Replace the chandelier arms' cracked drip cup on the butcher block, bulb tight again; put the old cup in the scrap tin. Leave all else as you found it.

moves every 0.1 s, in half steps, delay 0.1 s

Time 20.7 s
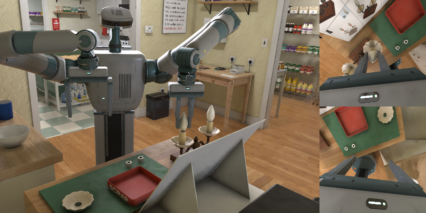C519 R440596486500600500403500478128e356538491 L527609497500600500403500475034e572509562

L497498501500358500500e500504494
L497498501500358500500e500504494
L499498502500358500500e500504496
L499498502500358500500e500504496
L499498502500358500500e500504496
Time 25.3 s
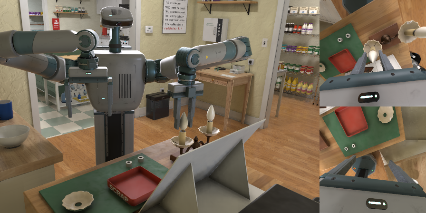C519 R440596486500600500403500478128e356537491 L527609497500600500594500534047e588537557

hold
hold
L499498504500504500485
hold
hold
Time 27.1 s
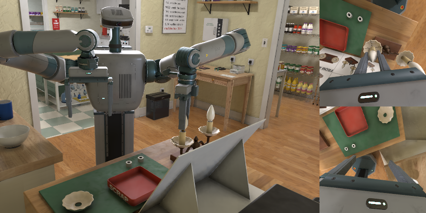C519 R440596486500600500403500478128e356537491 L527609497500600500527500596034e585529559

L497498501500356500500
L497498501500356500500e480470501
L497498501500356500500
L497498501500358500500
L497498501500358500500e473462503
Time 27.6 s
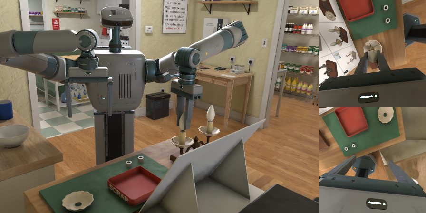C519 R440596486500600500403500478128e356538491 L527608497500600500435500576034e582522560

L497498501500358500500
L497498501500358500500
L498498499500356500500
L498498499500356500500e463458501
L498498499500356500500e472470500
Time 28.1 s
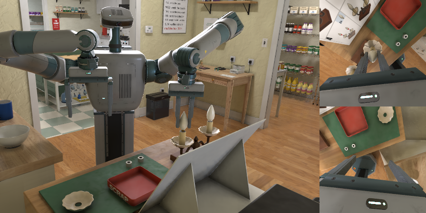C519 R440596486500600500403500478128e356538491 L527608498500600500401500489034e576513562

L498498499500358500500e484484498
L500498500500358500500e493494497
L500498500500358500500e498500495
L500496500500358500500e500502496
L500496500500358500500e500502496
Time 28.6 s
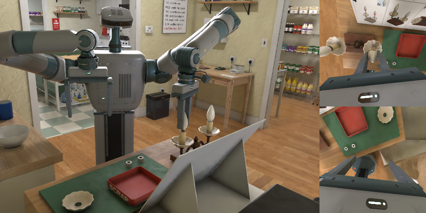C519 R440596486500600500403500478128e356538491 L527608497500600500453500412034e572509562

L500494500500356500500e500502496
L499494502500364500500e499502497
L499494502500400500500
Le500504496
L499496502498476499500
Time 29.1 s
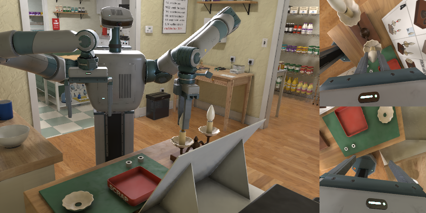C519 R440596486500600500403500478128e356538491 L527608497500600500537500407034e572509563

hold
hold
hold
R507498503500500500497 L499484502e508512495
R518496505500500500486 L499472502e517518500
R544496508 L508468501e520520503
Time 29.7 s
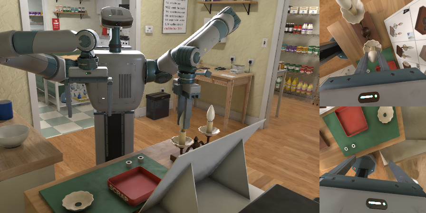C519 R440596486500600500403500478125e356537491 L527607497500600499543500410034e573509563

R569496511500500500484 L523472502e519516507
R601498515 L546474498e524514516
R625500515500500500483 L570470497e531516525
R638500518 L595466493e538520534
R645500519498500499483 L614460494e541524537
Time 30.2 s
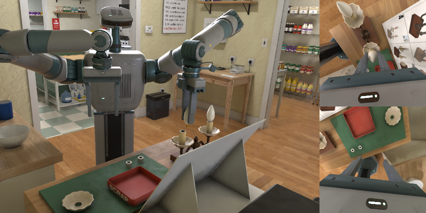C519 R454595488500600500403500478081e370535488 L532602497500600499543500410034e578512566

R644500521 L624456494
R644500521498500499486 L627454493501500498500
R644500521 L627454493
R644500521e645504519 L628454491
R645502519499500497500e644504527 L628454491
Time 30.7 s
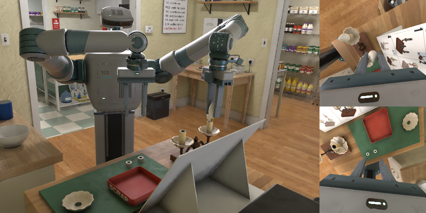C519 R483596491499600500403499478050e399534488 L556594495499600500543500410034e586516575

R643500518 L626454490
R640500519 L619456492
R634502519 L607460494e510518495
R620512516 L583470495
R600524512 L556480498
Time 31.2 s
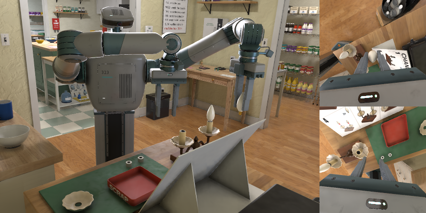C519 R512596495499600501403499478050e428535495 L581585493500600500543500410034e589519578

R569542509 L530488499
R541550505
R518542503
R506524502 L499496502
R499510502
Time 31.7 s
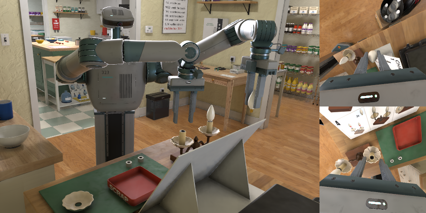C519 R527604497499600500403499478050e442541500 L589583492500600500543500410034e590520578

hold
hold
L497498501
hold
hold
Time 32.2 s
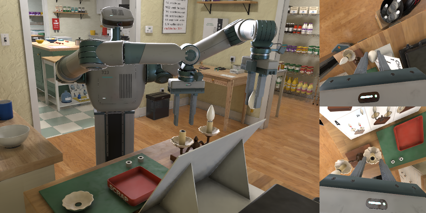C519 R527605497500600500403500478050e442541500 L589583492500600500543500410034e590520578

hold
hold
R494496504 L495496502
hold
hold
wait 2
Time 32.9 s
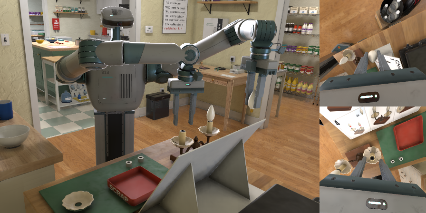C519 R527605497500600500403500478050e441541499 L589583492500600500543500410034e590520578

R497514503500500500497
R499532504500500500494
R499552504
R499560504
R498560506
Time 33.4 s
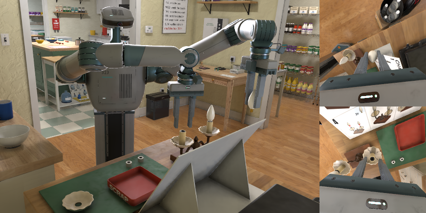C519 R527609497500600500403500478044e441543499 L589583492500600500543500410034e590520578

R496554505
R497538503
hold
R497508501
hold
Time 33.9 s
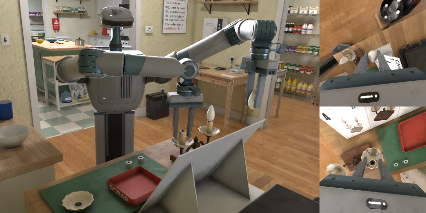C519 R527619497499600500403499478044e441549497 L589583492500600500543500410034e590520578

hold
hold
R499498504500500500491
R499498504500500500479
hold
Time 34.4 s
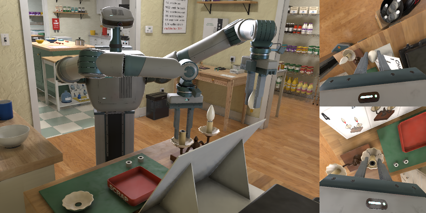C519 R527620497500600500403500478025e441549497 L589583492500600500543500410034e590520578

R499498504
hold
R499498504501500498497
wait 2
R497498503500500500500
hold
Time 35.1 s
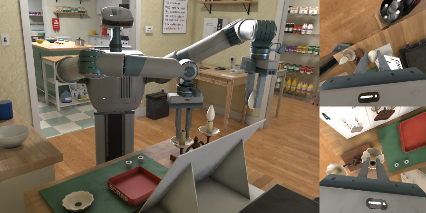C519 R527620498500600500403500478025e441549497 L589583492500600500543500410034e590520578

R497494503
R497480503
R497460503
R497430503e505464515
R497408503e505450521
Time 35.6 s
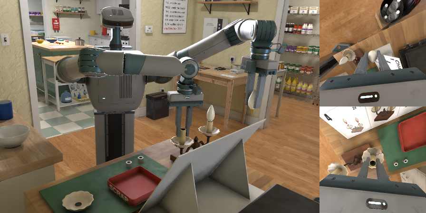C519 R527616498500600500403500478025e442548497 L589583492500600500543500410034e590520578

R497390503
R496384505
R489400513
R478430524
R467484537
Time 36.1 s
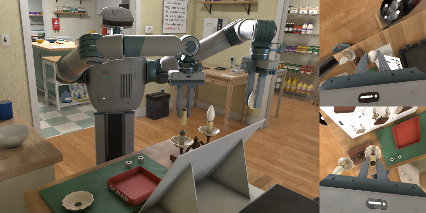C519 R526597499500600500403500478025e441537501 L589583492500600500543500410034e590520578

R459532546
R451574556
R447598561
R445610567
R443614570
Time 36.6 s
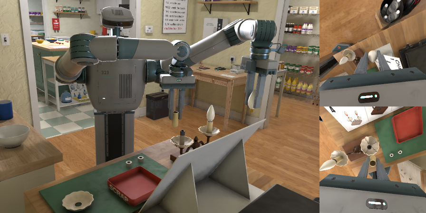C519 R518606508500600499402500478025e435537497 L589583492500600500543500410034e590520578

R447616566e478546473
R453616557e487546478
R465614542e496554481
R477610526e504560484
R486594514
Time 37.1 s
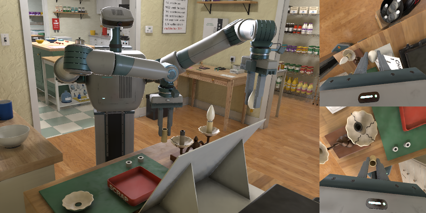C519 R509629519500600500403500478025e430546492 L589583492500600500543500410034e590520578

R493574506
R496552505
R497536503
R497520503
R497512501
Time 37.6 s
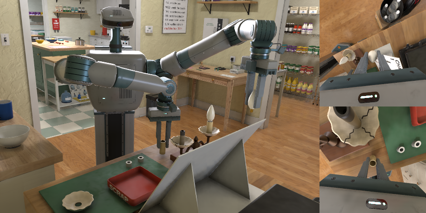C519 R509642520500600500402500478025e432554490 L589583492500600500543500410034e590520578

hold
hold
hold
hold
R497498501500500500521
hold
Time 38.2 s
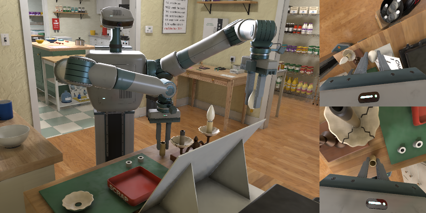C519 R509644520500600500403500478025e432555490 L589583492500600500543500410034e590520578

hold
hold
R497484501
R497462501
R501428496498500499505
R508398490
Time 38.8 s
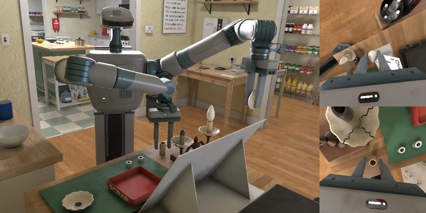C519 R509642520500600500403500478046e432554490 L589583492500600500543500410034e590520578

R519376477500504500530
R529370462500510500500
R540370447500514500528
R549376437500516500500e527448531
R553382433500518500504
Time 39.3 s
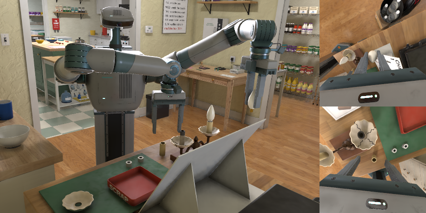C519 R513620514500600500402500482108e431543493 L589583492500600500543500410034e590520578

R553392434500518500500
R547422439498516499500
R543466444498514499500
R532512455498510499500
R520544471
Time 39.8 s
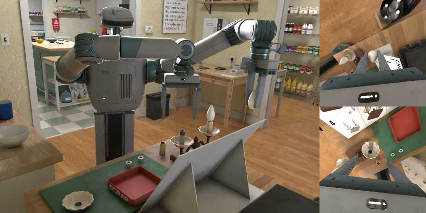C519 R524601501499600500400499493112e439537500 L589583492500600500543500410034e590520578

R509550486
R501536496
R497518501
hold
hold
